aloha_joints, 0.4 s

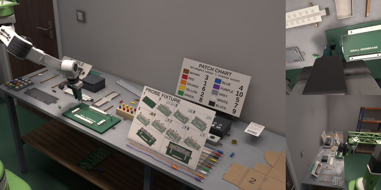R joints 116 98 -129 129 65 -44 19, 518 -365 85, 20 0 -98, 1 -100 0, 18. Torso joints 472. Base. Camera -664 -1680 1079, 71 50 -49, 59 -81 3
[2.031, 1.709, -2.259, 2.253, 1.129, -0.766, 0.334, 0.19, 0.472, 0.000, 0.000, 0.000]

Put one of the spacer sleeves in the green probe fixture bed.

[2.028, 1.688, -2.271, 2.237, 1.110, -0.766, 0.334, 0.10, 0.472, 0.000, 0.000, 0.000]
